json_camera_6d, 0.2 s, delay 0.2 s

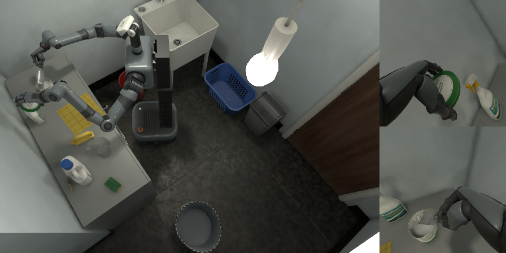R -1048 -425 1739, -2 88 48, -100 -4 3, 0, tips 17 38 123, 23 46 120, 6 57 124, -14 42 56. L -918 -140 1438, -55 36 75, 83 17 53, 96, tips 16 10 122, 30 -111 121, 6 -113 121, -18 -106 121. Base. Camera 1711, 7 -39 -92
{"right": {"position": [-1.048, -0.425, 1.739], "rotation": [-0.050, 0.475, -0.879, -0.999, -0.041, 0.035], "gripper": 0.000, "thumb": [0.017, 0.038, 0.123], "index": [0.023, 0.046, 0.120], "middle": [0.006, 0.057, 0.124], "ring": [-0.014, 0.042, 0.056]}, "left": {"position": [-0.918, -0.140, 1.438], "rotation": [-0.065, -0.917, 0.392, 0.834, 0.166, 0.526], "gripper": 0.096, "thumb": [0.016, 0.010, 0.122], "index": [0.030, -0.111, 0.121], "middle": [0.006, -0.113, 0.121], "ring": [-0.018, -0.106, 0.121]}, "base": [0.000, 0.000, 0.000]}

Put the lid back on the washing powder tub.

{"right": {"position": [-1.047, -0.442, 1.726], "rotation": [-0.048, 0.188, -0.981, -0.999, -0.002, 0.049], "gripper": 0.000, "thumb": [0.024, 0.078, 0.099], "index": [0.023, 0.034, 0.113], "middle": [0.006, 0.028, 0.103], "ring": [-0.013, 0.042, 0.056]}, "left": {"position": [-0.918, -0.140, 1.438], "rotation": [-0.066, -0.917, 0.393, 0.834, 0.166, 0.527], "gripper": 0.090, "thumb": [0.015, 0.002, 0.123], "index": [0.030, -0.103, 0.123], "middle": [0.006, -0.108, 0.122], "ring": [-0.018, -0.101, 0.123]}, "base": [0.000, 0.000, 0.000]}
